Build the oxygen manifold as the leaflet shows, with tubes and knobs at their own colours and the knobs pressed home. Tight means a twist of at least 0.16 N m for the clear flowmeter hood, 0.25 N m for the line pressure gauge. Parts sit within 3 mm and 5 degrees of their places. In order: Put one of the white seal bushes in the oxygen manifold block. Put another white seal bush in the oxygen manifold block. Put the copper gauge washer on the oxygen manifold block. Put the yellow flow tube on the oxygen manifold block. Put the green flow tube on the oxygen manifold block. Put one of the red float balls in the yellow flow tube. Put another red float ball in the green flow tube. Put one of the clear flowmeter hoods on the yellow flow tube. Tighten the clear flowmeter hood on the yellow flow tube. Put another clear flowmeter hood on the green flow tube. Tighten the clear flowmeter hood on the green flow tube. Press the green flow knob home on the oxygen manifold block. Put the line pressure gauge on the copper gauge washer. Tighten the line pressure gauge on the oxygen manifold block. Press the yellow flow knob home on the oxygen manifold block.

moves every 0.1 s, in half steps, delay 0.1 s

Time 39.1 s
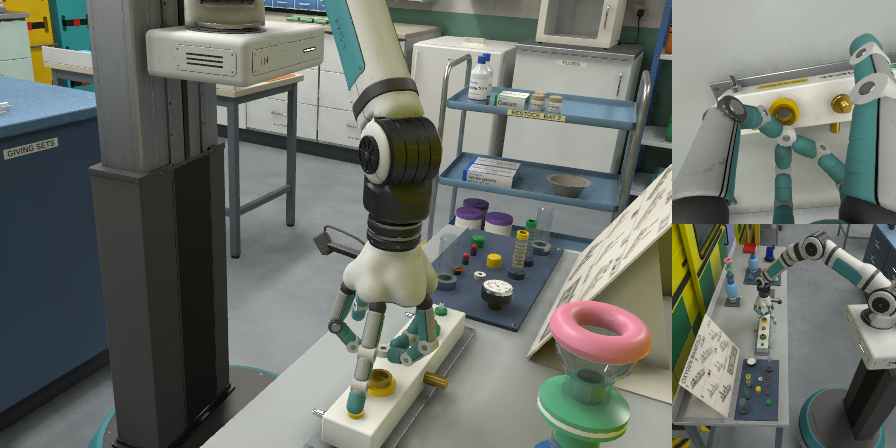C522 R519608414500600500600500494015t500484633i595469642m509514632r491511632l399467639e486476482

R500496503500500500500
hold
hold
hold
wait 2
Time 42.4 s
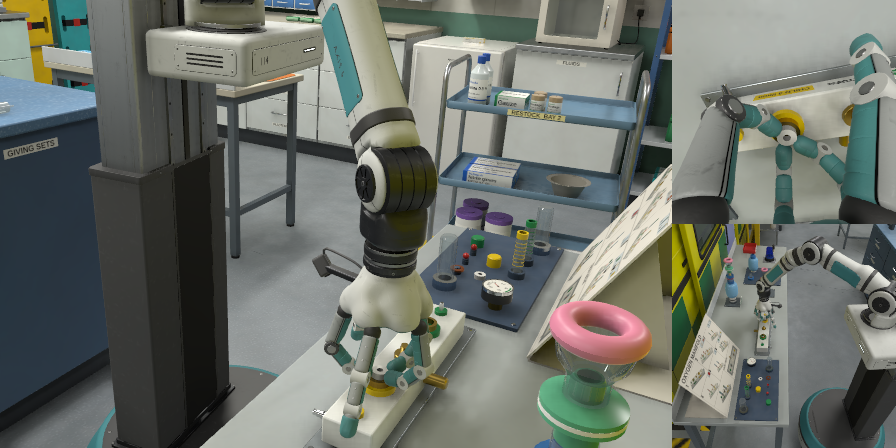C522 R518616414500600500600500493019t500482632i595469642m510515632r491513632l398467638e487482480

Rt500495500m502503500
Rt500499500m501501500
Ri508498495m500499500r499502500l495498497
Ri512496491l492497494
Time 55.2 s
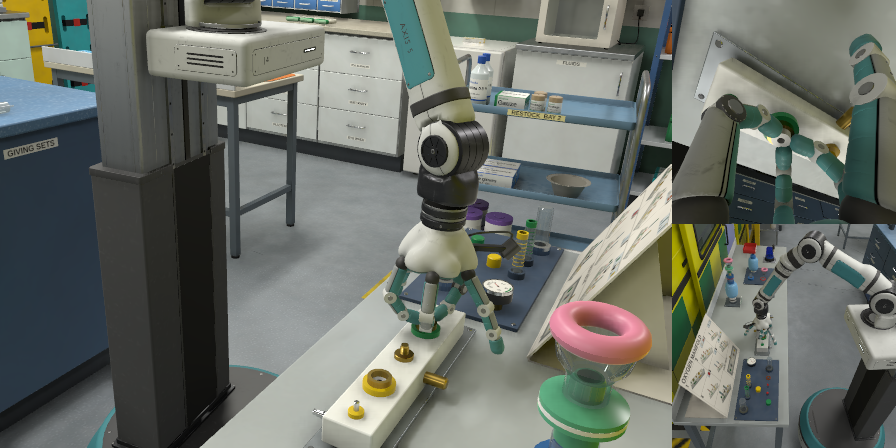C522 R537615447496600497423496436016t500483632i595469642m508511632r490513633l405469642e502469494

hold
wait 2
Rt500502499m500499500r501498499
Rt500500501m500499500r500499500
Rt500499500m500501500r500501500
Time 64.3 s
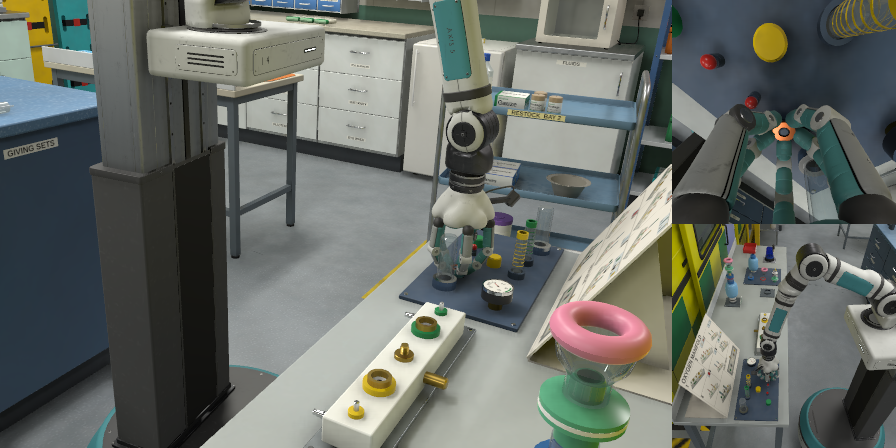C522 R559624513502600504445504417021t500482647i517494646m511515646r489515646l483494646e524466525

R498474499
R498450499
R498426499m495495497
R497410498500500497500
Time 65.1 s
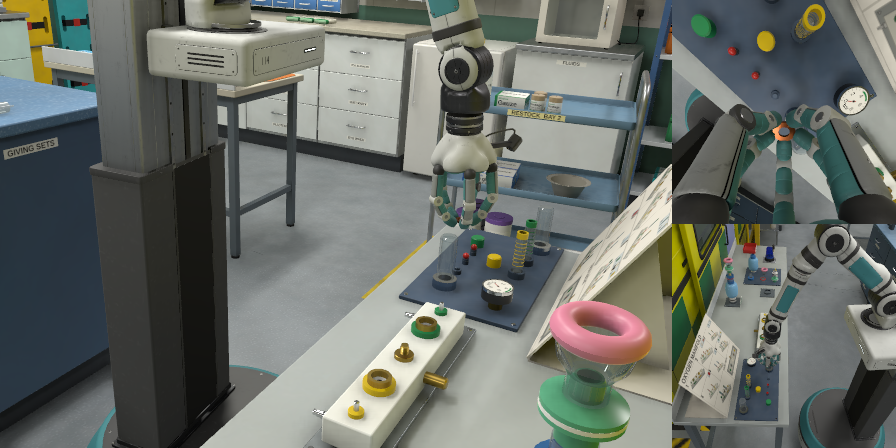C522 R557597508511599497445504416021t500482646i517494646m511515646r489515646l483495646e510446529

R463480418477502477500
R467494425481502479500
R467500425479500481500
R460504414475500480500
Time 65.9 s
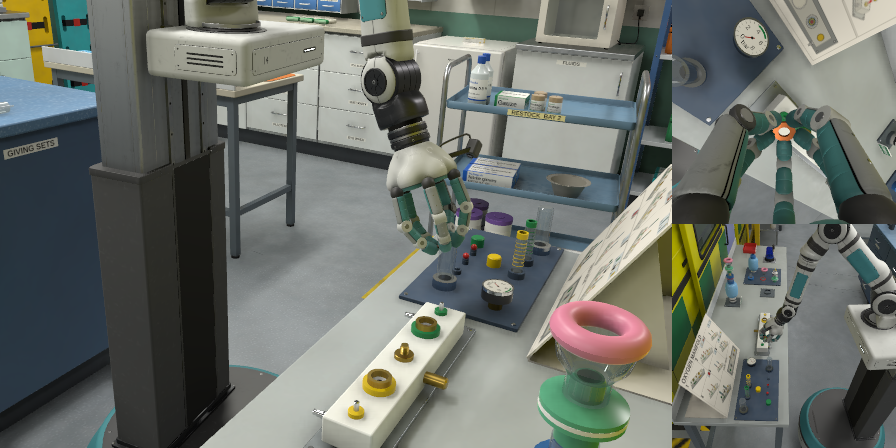C522 R542596470534589468444492418021t500482646i517494646m511515646r489515646l483495646e497443514

R461518402517502529500
R462520405520502527500
R464520409523500523500
R464520411526500523500
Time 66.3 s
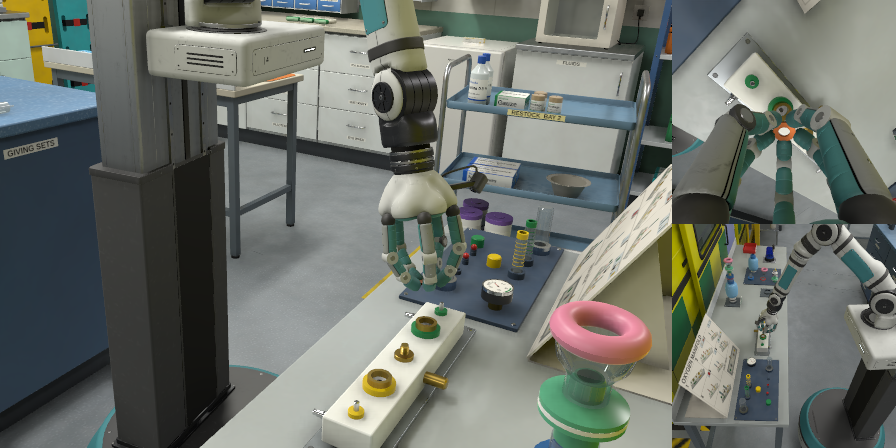C522 R534601449517597480444492417021t500482646i517494646m511515646r489515646l483495646e494450503

R467522415526500523500
R472520432522500518500l506501497
R480514452518500513500
R490504476510500507500
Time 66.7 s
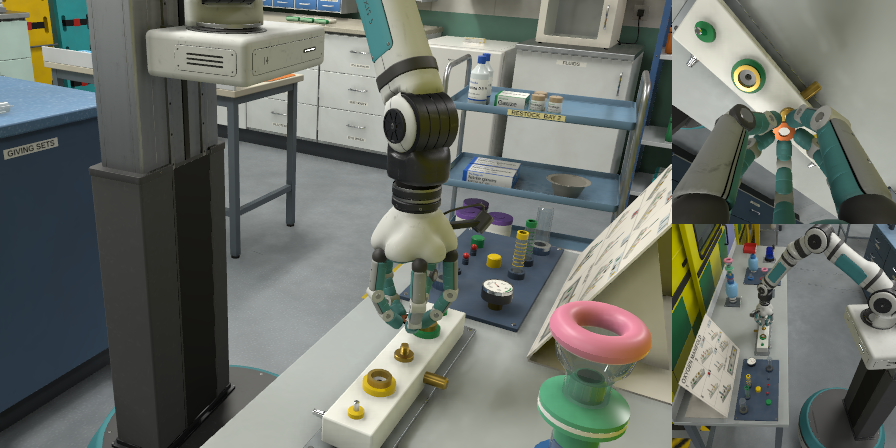C522 R528606433502600498445499416021t500482646i517494646m511515646r489515646l483494646e492463491

R496500495
hold
hold
hold
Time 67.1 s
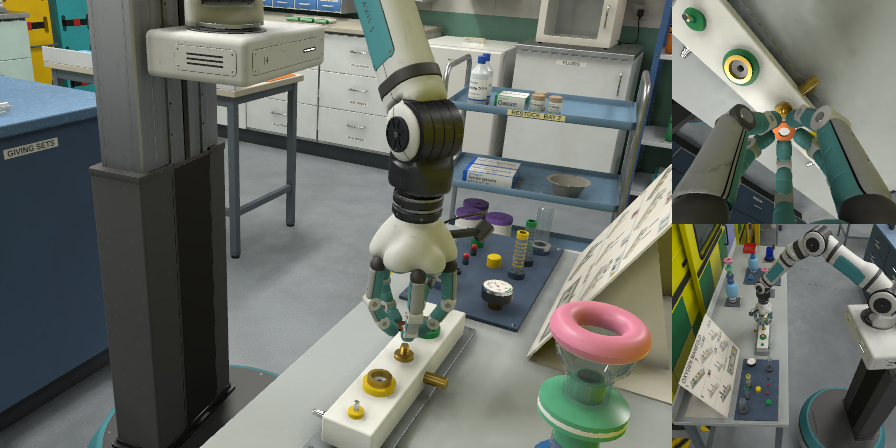C522 R527606431500600501445500416021t500482646i517494646m511515646r489515646l483494646e492467488

hold
R500498503
hold
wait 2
R499518504
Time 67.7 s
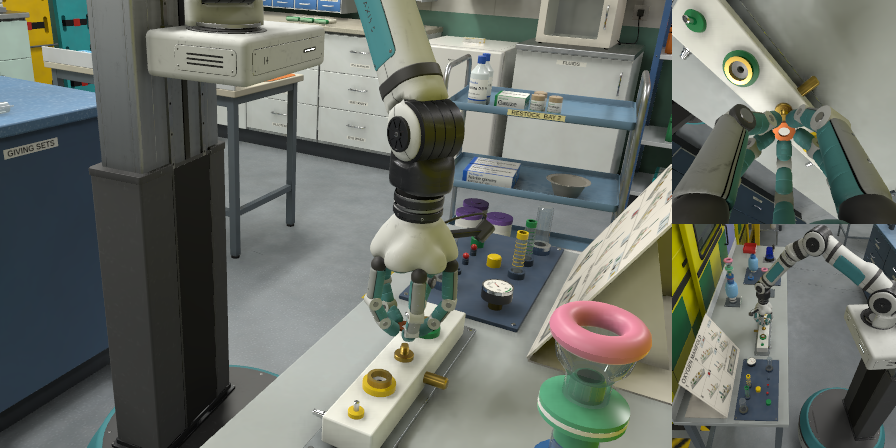C522 R527606431500600500445500416021t500482646i517494646m511515646r489515646l483494646e492467489

R499536504
R500534503
R500518500
R499510502
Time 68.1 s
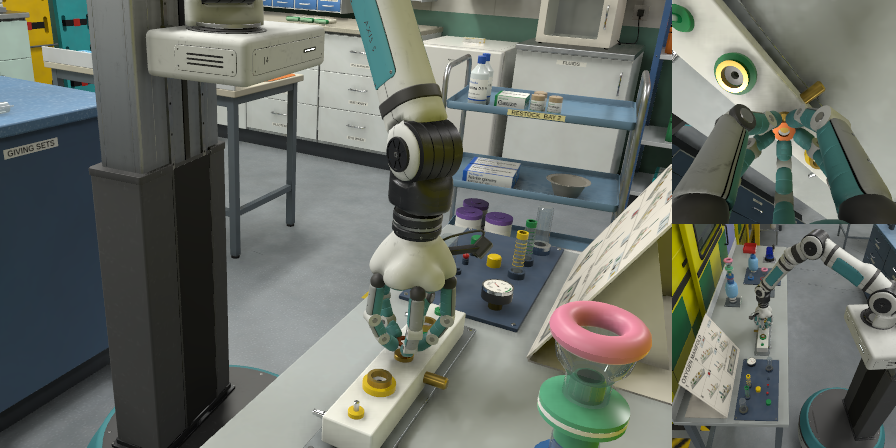C522 R527613431500600501445500416021t500482646i517494646m511515646r489515646l483494646e493472487

R498510503
R499508502
R499506502
hold
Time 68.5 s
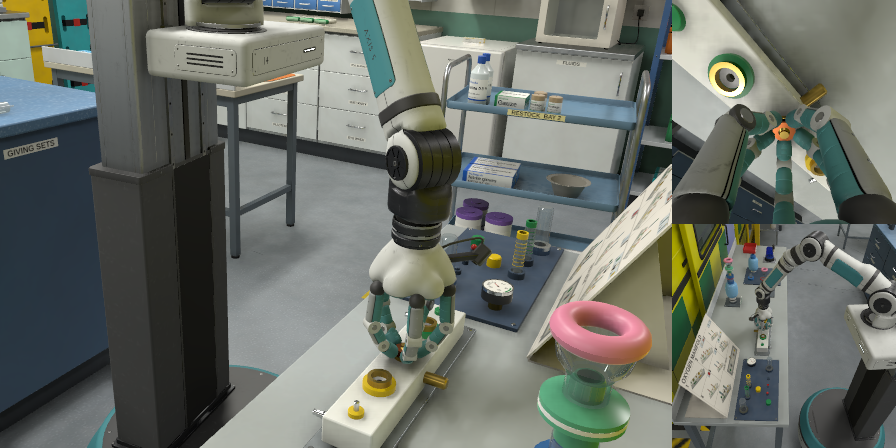C522 R527615431500600500445500416021t500482646i517494646m511515646r489515646l483494646e493473487

R499500502
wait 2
Rt500504498i495502497m497495497r503495497l505501498
Rt500501499i498501499m499498499r501498499l502500499
Rt500499500i501500500m500501500r500501500l499500500
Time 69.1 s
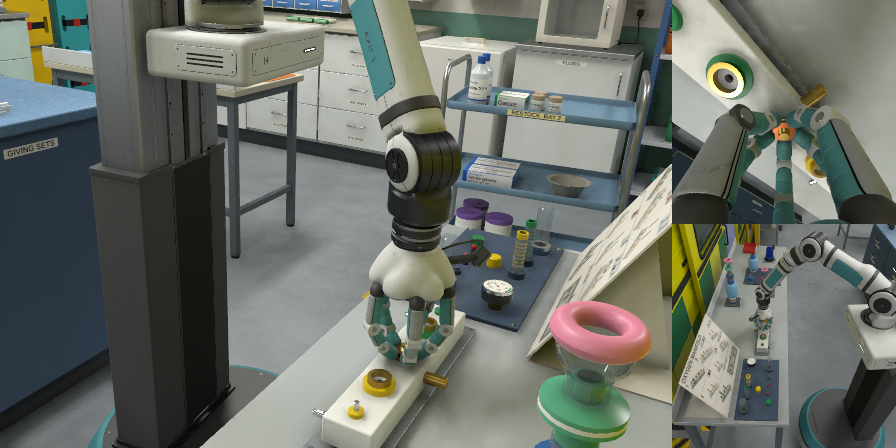C522 R527615431500600500445500416021t500482646i517494646m511515646r489515646l482494646e493474486

Rm500501500r500501500
Rt500499500i501500500m500501500r500501500l499500500
Rt500499500m501501500
Rt500497500i503499500m502503500r498503500l497499500
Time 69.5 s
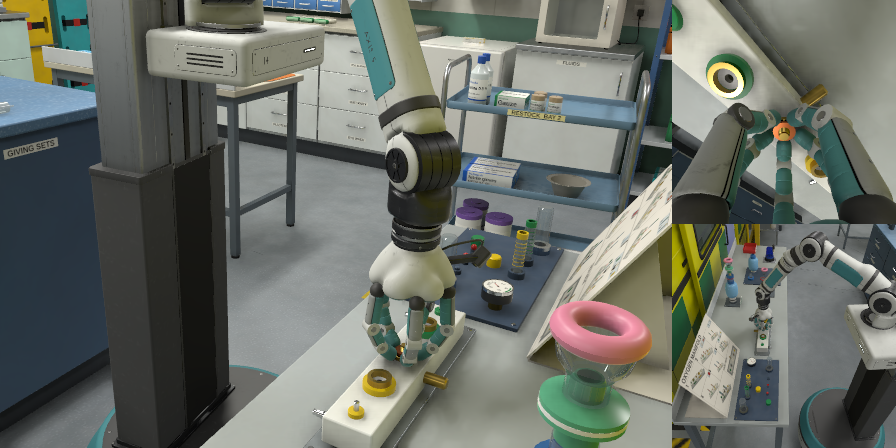C522 R527615431500600500445500416024t500481647i518494647m512517647r488516647l481494646e493474486

Rt500496500i503499500l497499500
Ri504499500
hold
hold
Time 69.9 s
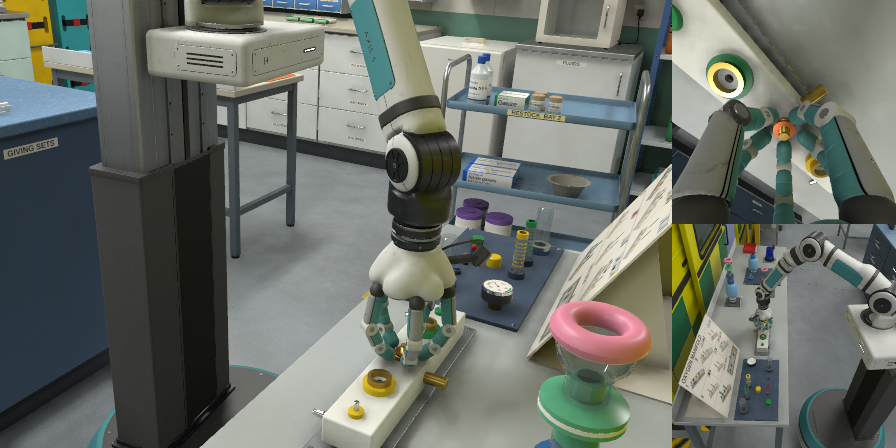C522 R527615431500600500445500416031t500477647i522493647m513519647r486519647l478493646e493474486

hold
R503476510491496496500m500499500
R509456521481490489500
R527450546475488483500
R544456570474488482500
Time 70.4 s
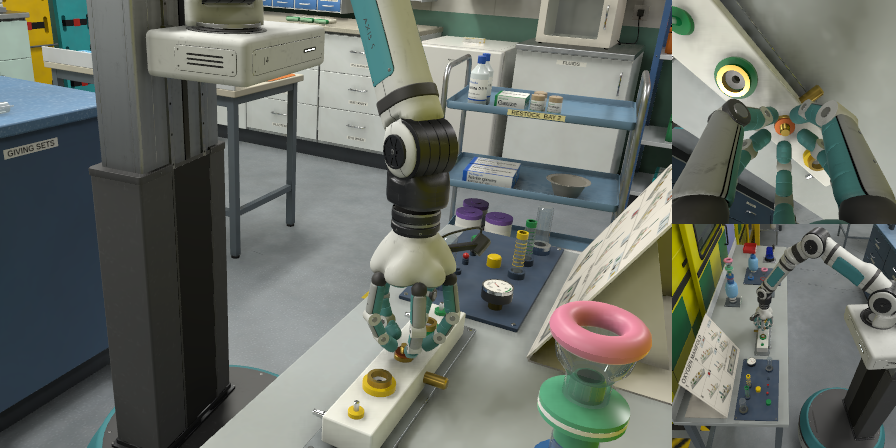C522 R529611433504600494448497415031t500476647i523493647m514519647r486519647l478493646e493467489

R555464585473488479500
R559470590474488477500
R559474590476488476500
R562474590478488475500
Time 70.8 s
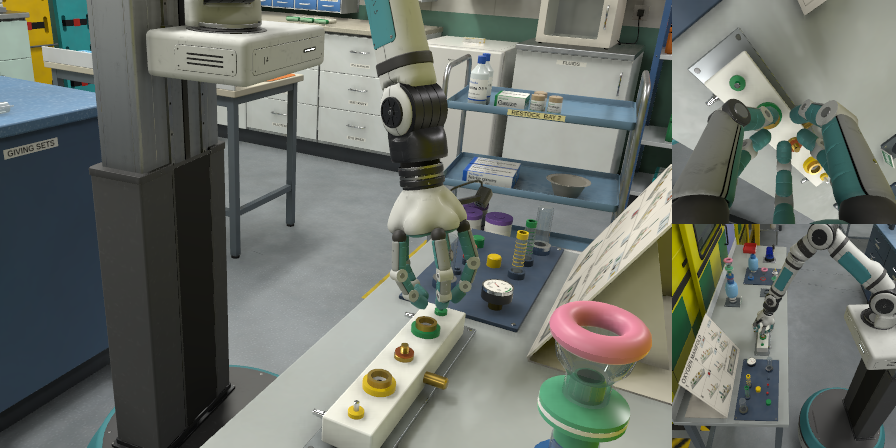C522 R540603449520595476455487412031t500476647i523493647m514519647r486519647l478493646e496454501

R562478592482488473500
R562478592487486476500
R563480588502486494500
R564478586516488511500
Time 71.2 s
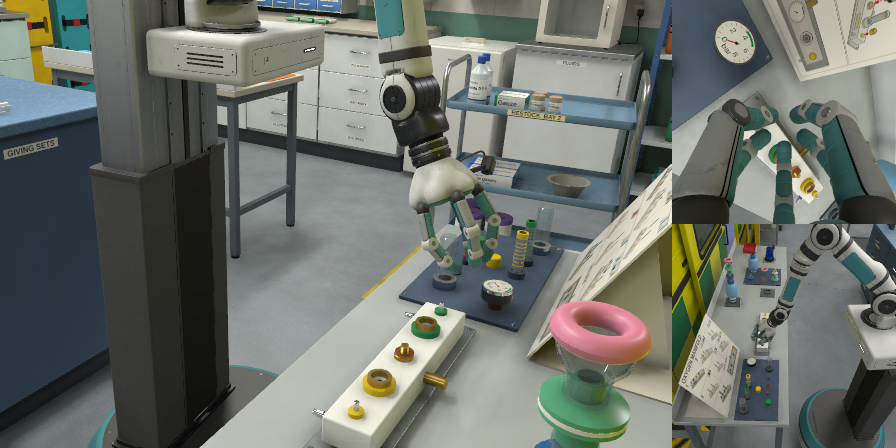C522 R554598469539585466460483410031t500476647i523493647m514519647r486519647l478493646e503449512

R567480586524486522500
R567480586525486527500
R566480588522488528500
R566480590519488528500
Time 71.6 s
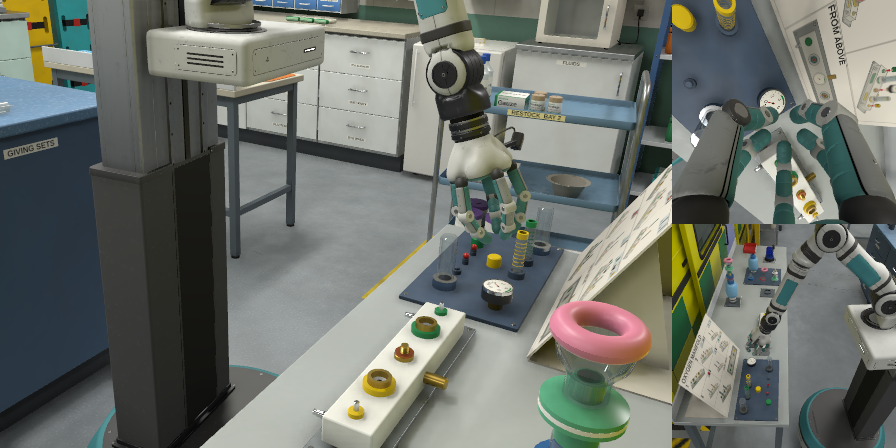C522 R568594487530594482471491405031t500476647i523493647m514519647r486519647l478493646e507446523

R562482585518488530500
R558484577517488531500
R546488559513488526500
R533490543509490519500
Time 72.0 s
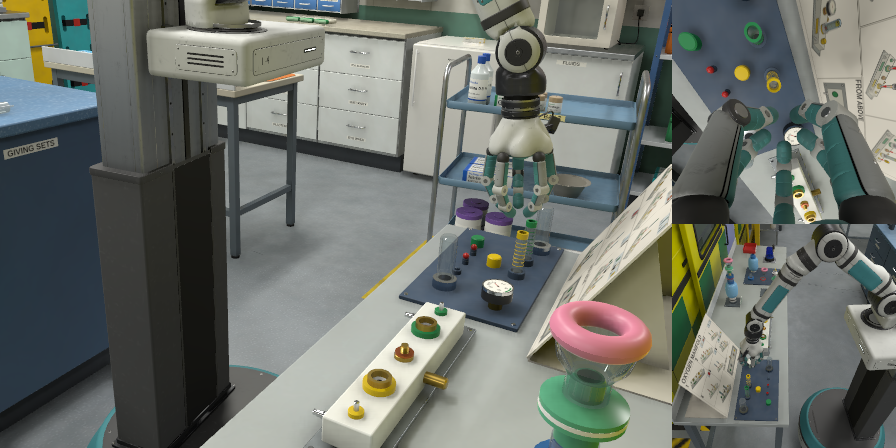C522 R581591507509600496480498402031t500476647i523493647m514519647r486519647l478493646e515449532

R516494523505494511500
hold
hold
hold
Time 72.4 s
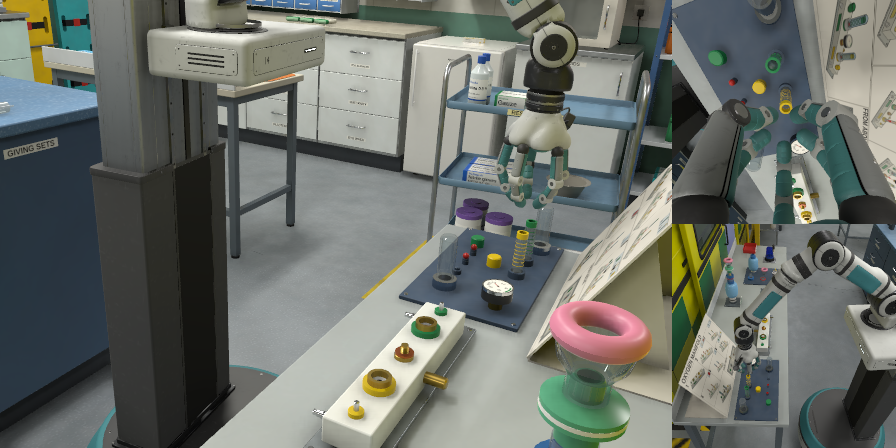C522 R586590513499600500486500401031t500476647i523493647m514519647r486519647l478493646e519453535

hold
hold
R498498496
R496498495
hold
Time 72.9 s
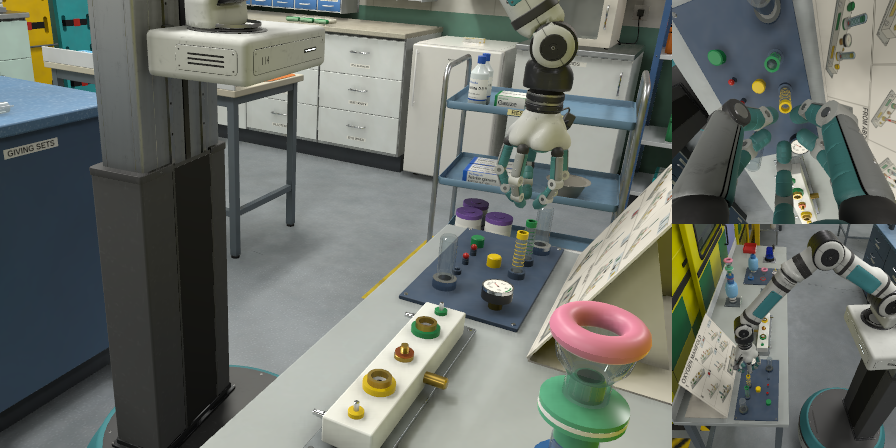C522 R586590512499600500485500401031t500476647i523493647m514519647r486519647l478493646e519453535

hold
hold
R498526499
R498556496
R498576496
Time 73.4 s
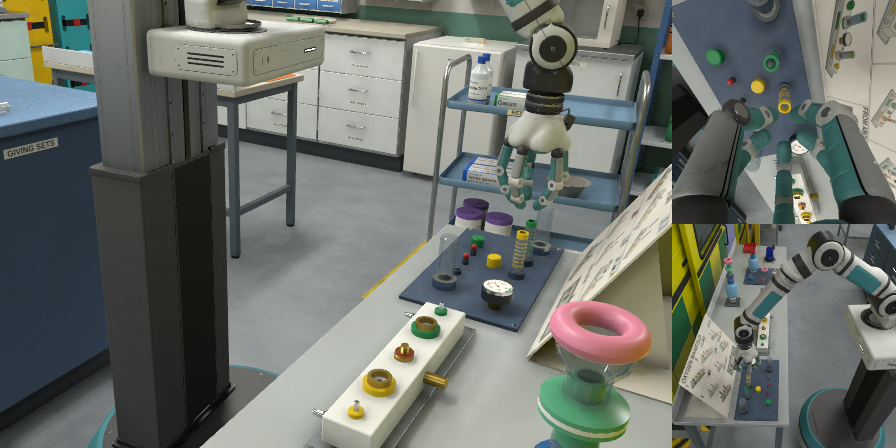C522 R585592512500600500485500401031t500476647i523493647m514519647r486519647l478493646e520454534

R500580497
R497570500
R497550500
R496524499
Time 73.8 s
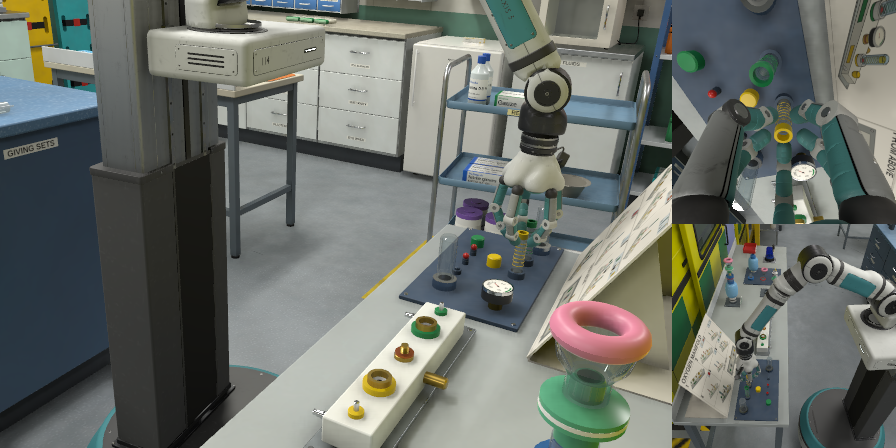C522 R586608512499600500485500401031t500476647i523493647m514519647r486519647l478493646e526466532

R497506498
hold
Rt500502500i498501500m499498500r501498500l501500500
Rt500505500i495502500m497496500r503495500l504501500
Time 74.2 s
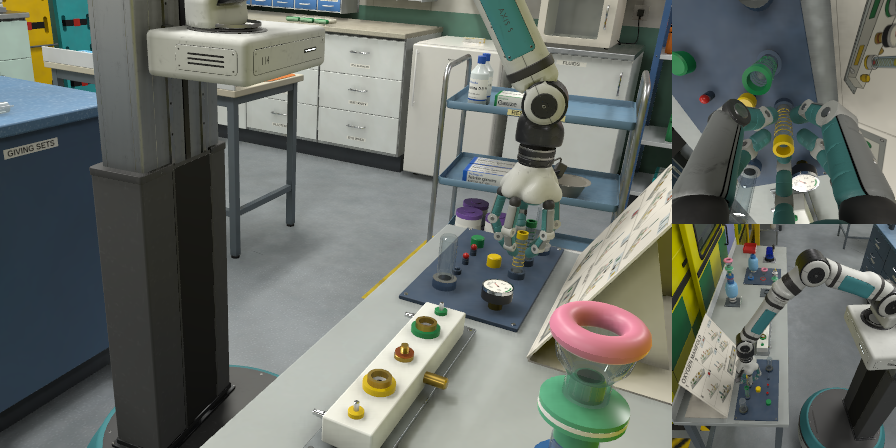C522 R585612512499600500485500401031t500476647i523493647m514519647r486519647l478493646e527468531

Rt500505500m497496500
R497498500t500505500i495502500m497495500r504495500l505501500
Rt500505500i495502500m497495500r504495500l505501500
Rt500505500i495502500m496495500r504495500l505502500
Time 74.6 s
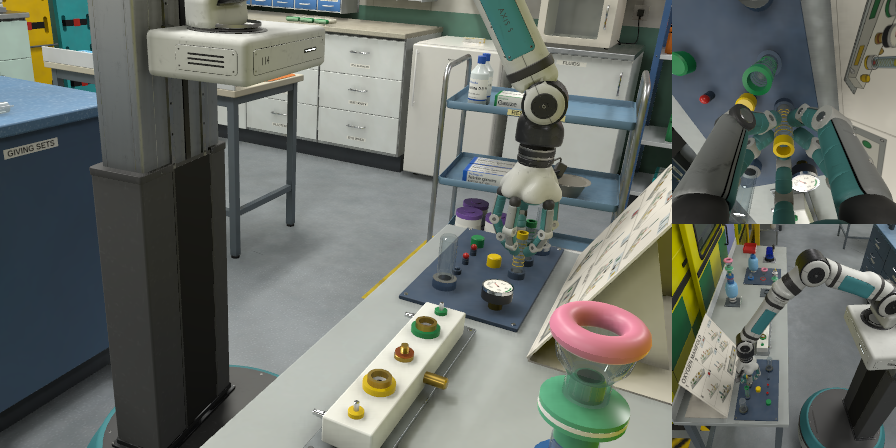C522 R585612512499600500485500401019t500482647i518495647m510514647r490514647l482494647e527468531

Rt500501500i494502500m499499499r504495499l505502500
Rt500502499i497501499m498497498r503497498l502501499
Rt500507496i491503494m494491494r506491494l508503495
Rt500512493i484505489m490486490r510486489l514505490
Rt500515492i481506488m488483488r512483487l518506489
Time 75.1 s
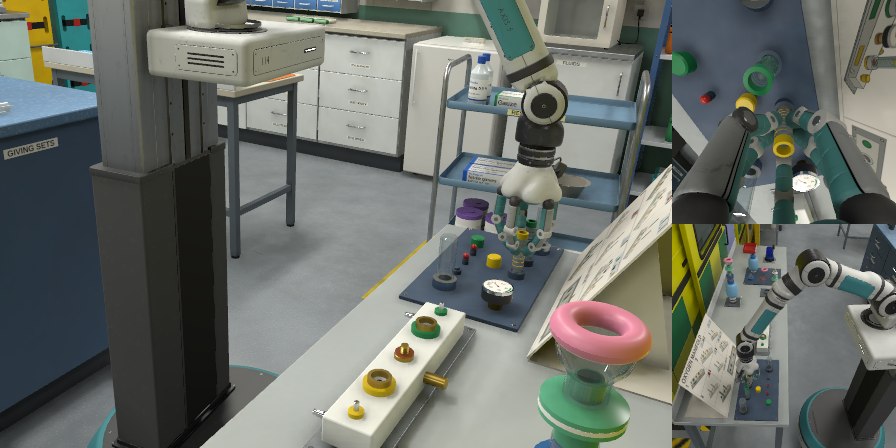C522 R585612512499600500485500401015t500484647i515495648m509513647r491512648l485495647e527468532

Rt500514492
Rm489484489l517504490
hold
hold
R495478494
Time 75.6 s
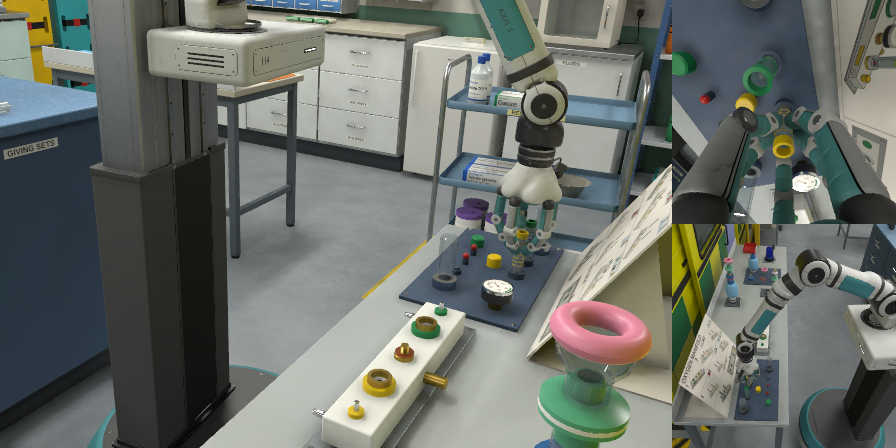C522 R585612512499600500485500401013t500485647i514495647m508512647r492511647l486495646e527468532

R489458485500500497500
R470456462495500489500
R450466436491500481500
R439472420488500475500
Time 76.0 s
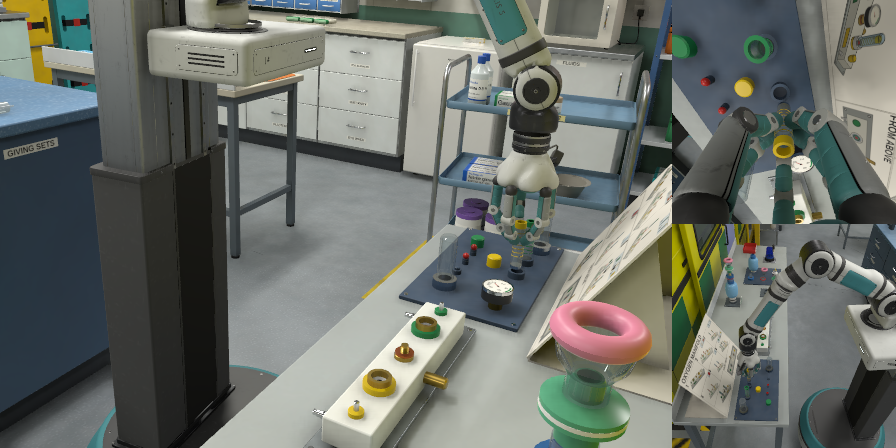C522 R582605506505600498485498401013t500485647i514495647m508512647r492511647l486495646e523462530

R435476415483500471500
R435476415479500471500i482507488m490484489l517504490
R435476418476500471500
R435478418474502474500
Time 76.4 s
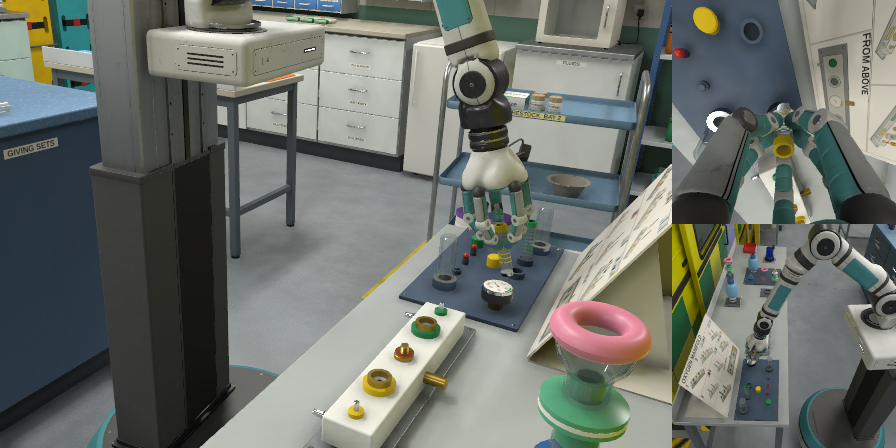C522 R569600487526595485484489402013t500485647i514495647m508512647r492511647l486495646e512451523

R435480415471502475500
R434480410469502478500
R433480414468504483500
R436478414477504494500
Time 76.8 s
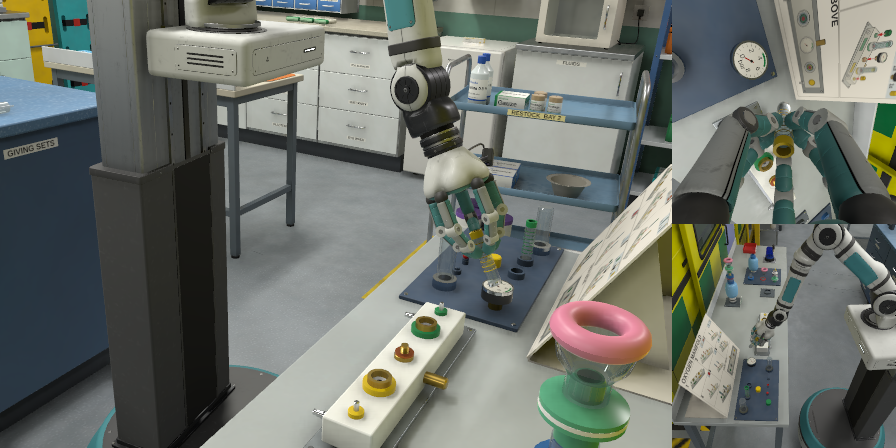C522 R556595469541584466479472406013t500485647i514495647m508512647r492511647l486495646e503447515

R439478413490504508500
R440480411503504520500
R440480414515504528500
R440480411523504531500i483508489m491484489l517503490
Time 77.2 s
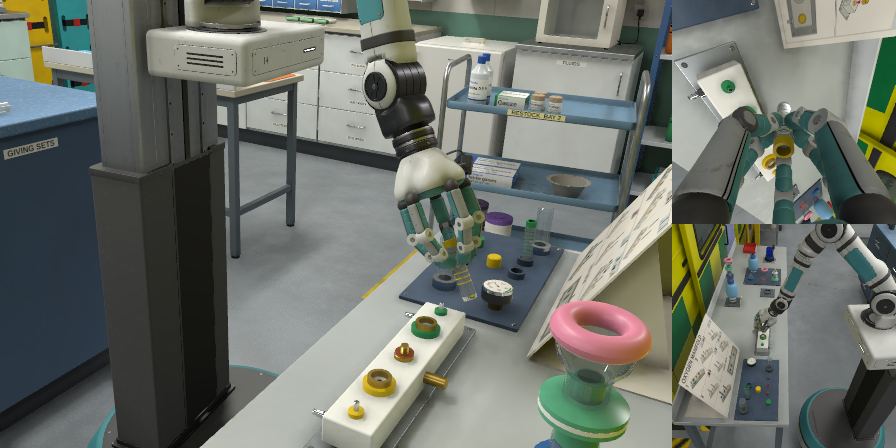C522 R543591450534586461480466408013t500485647i514495647m508512647r492511647l486495646e494446508

R440480411524502529500
R438480410526500526500
R437482409527500524500
R440486414528500522500
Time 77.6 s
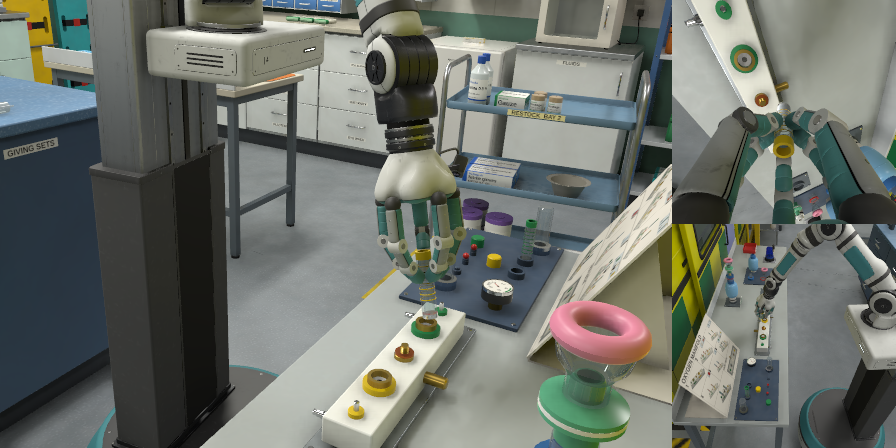C522 R530587431515596478484480403013t500485647i514496647m508512647r491511647l486495646e487447501

R446492423529502521500
R458498441525502517500
R470504459518500513500
R484504481510500507500
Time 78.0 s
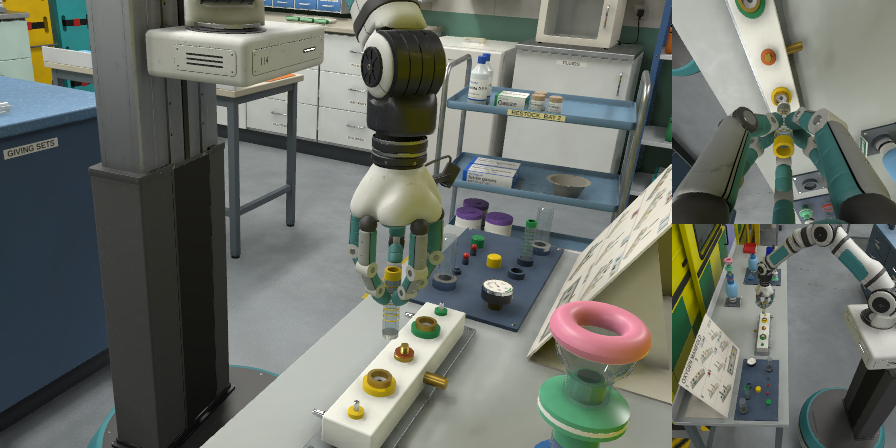C522 R519587416501600497485498401013t500485647i514496647m508512647r491511647l486495646e484458490

R495500497
hold
hold
hold
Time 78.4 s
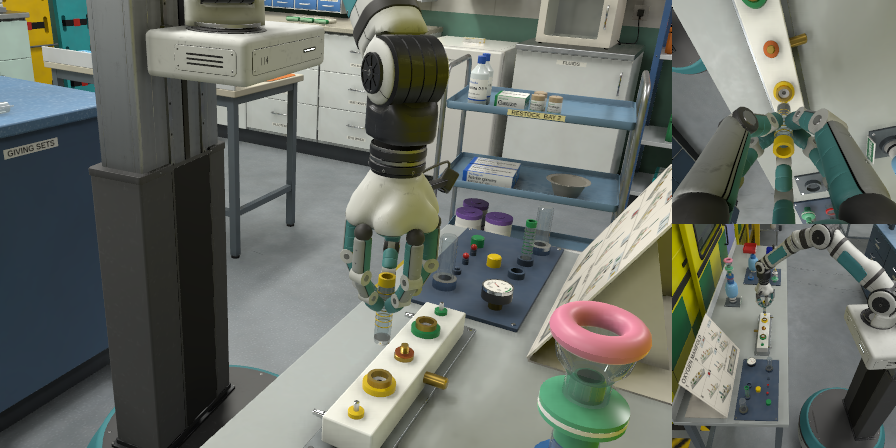C522 R518587414499600500485500401013t500485647i514496647m508512647r491511647l486495646e484462487

hold
R499496504m492484490l517504490
hold
R499496504
R499498504
hold
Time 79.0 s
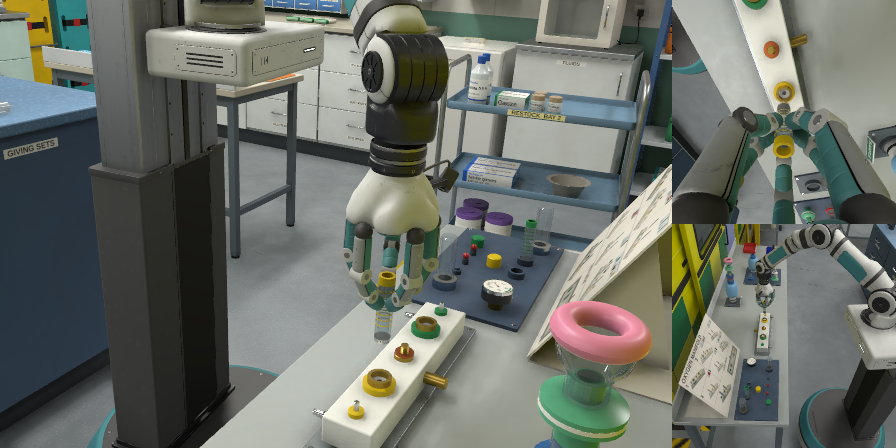C522 R518587414499600500485500401013t500485647i514496647m509511647r491511647l486495646e484462487

hold
R499522502
R497546500
R497552500
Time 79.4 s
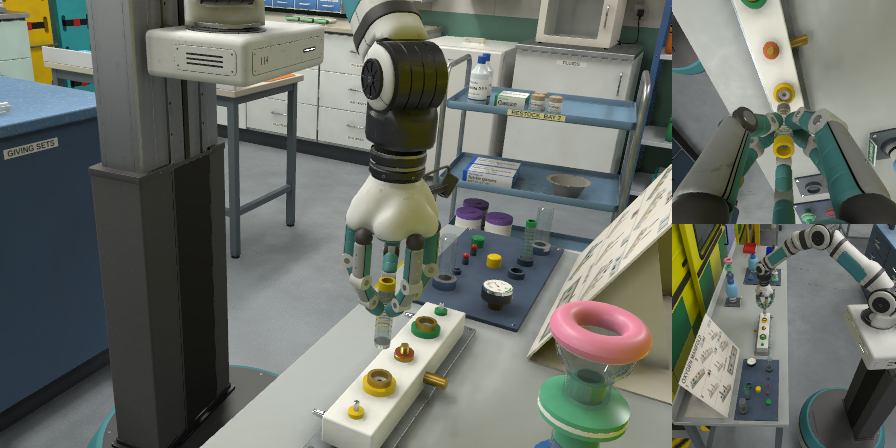C522 R518591415499600500485500401013t500485647i514496647m509511647r491511647l486495646e484463487

R499540502
R499526502
R499516502
R499510502
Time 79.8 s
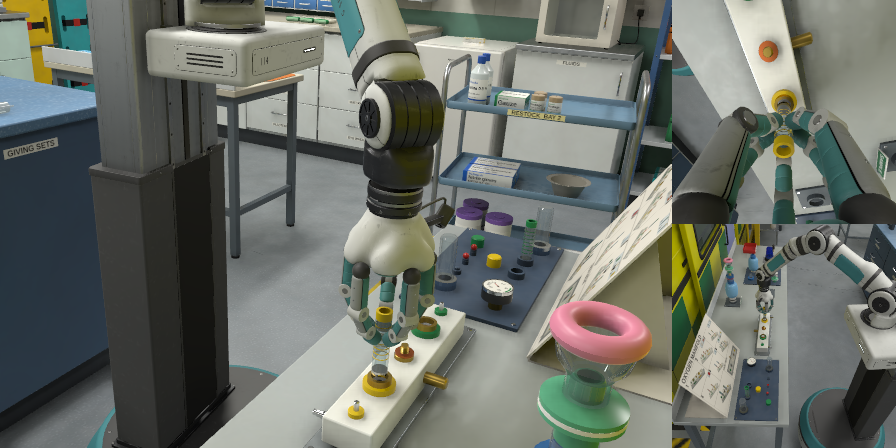C522 R518599414499600500485500401013t500485647i514496647m509511647r491511647l486495646e485469484

R499510504
hold
hold
R499496502
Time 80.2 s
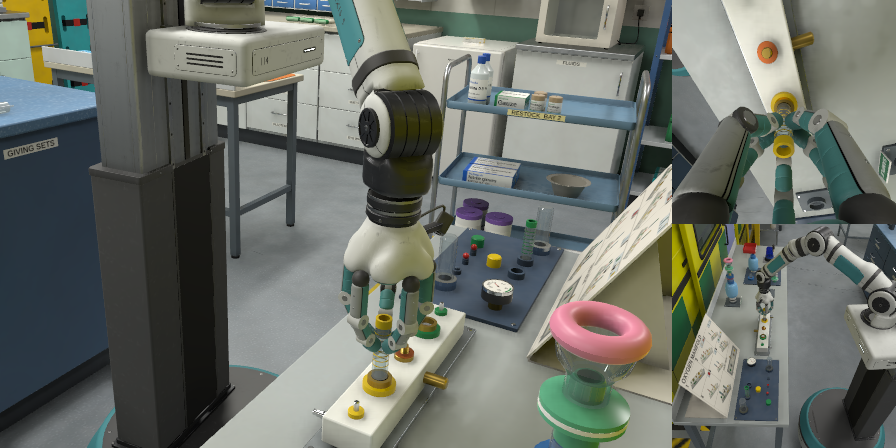C522 R518601414499600500485500401013t500485647i514496647m509511647r491511647l486495646e485471483

hold
R499498502t500516491i480507487m490482488r513483486l519505488
R498504503t500517490i479508485m489481487r514482485l520505487
R498510503i478508485r514481485
R498514506m489481486
